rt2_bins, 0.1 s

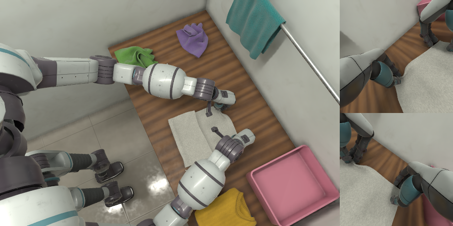R 741 -178 23, 2 0 -100, 100 4 2, 39, tips 21 28 153, 30 87 155, 6 87 155. L 757 10 23, 0 1 -100, -98 22 0, 0, tips 22 -45 154, 31 -65 156, 4 -63 154. Base. Camera 346 -262 1148, 14 30 -94, 90 -43 0

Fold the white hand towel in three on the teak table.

0 128 128 128 128 128 128 174 128 128 128 128 128 128 128 128 128 128 128 128 128 128 128 255 128 128 128 128 128 128 128 128 128 128 128 128
